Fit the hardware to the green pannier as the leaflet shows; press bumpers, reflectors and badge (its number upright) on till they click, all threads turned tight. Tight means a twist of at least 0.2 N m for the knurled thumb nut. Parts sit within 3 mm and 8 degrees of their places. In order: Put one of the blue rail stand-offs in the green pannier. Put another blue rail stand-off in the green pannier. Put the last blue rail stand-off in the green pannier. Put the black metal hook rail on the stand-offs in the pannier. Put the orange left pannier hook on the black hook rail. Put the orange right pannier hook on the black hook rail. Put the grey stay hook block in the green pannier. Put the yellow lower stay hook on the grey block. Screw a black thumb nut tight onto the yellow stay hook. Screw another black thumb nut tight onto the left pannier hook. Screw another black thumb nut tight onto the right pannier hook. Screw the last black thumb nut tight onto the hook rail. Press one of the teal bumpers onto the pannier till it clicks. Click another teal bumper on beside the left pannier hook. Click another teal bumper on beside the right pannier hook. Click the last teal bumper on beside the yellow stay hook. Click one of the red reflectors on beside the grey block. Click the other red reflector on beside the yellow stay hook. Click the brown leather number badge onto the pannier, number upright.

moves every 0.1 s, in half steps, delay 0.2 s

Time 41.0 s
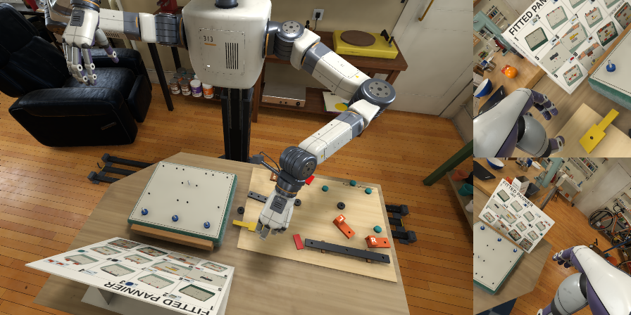C551 R407580393500600500479500402096t515488623i521606624m504606625r487607622l472604602e352571460 L527660313498600500547501588036t515478625i524427626m506428625r490460566l479461560e603601390

L622498478501484498500
L619500479501486498500
L621502480500484500500
L619504479500484500500
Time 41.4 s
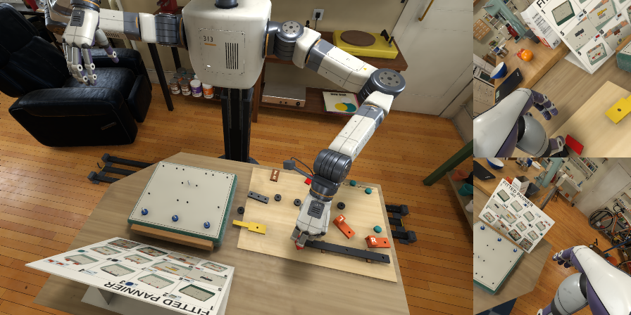C551 R407580393500600500479500402096t515488623i521606624m504606625r487607622l472604602e352571460 L550660309499600500537500593036t515478625i524427626m506428625r490460566l479461560e611599398

L619512479501484498500
L610534481501486498500e511498515
L600552483501486498500
L574560486499488498500
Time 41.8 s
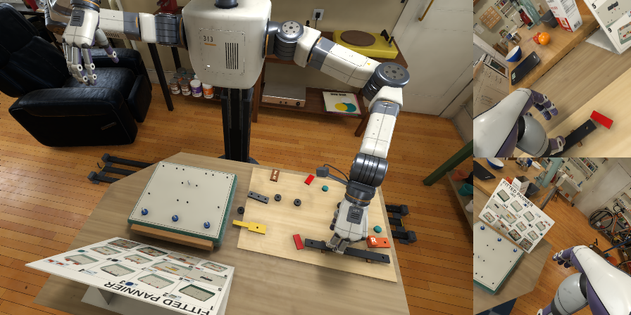C551 R407580394500600500479500402096t515488623i521606624m504606625r487607622l472604602e352571460 L574661305499600500527500596036t515478625i524427626m506428625r490460566l479461560e614598403

L546558491
L521538497
L506516500500498500500
hold
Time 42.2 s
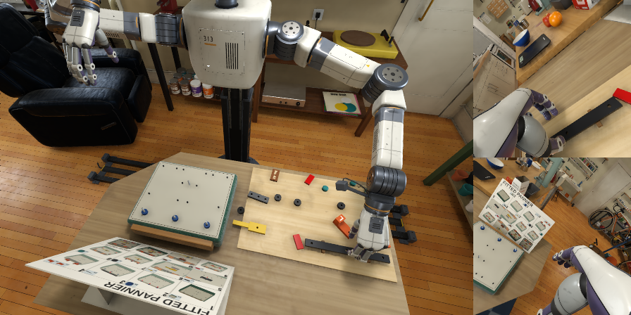C551 R407580393500600500479500402096t515488623i521606624m504606625r487607622l472604602e352571460 L587673303500600500521500598036t515478625i524427626m506427625r490460566l479461560e614601402

hold
hold
hold
L500518500
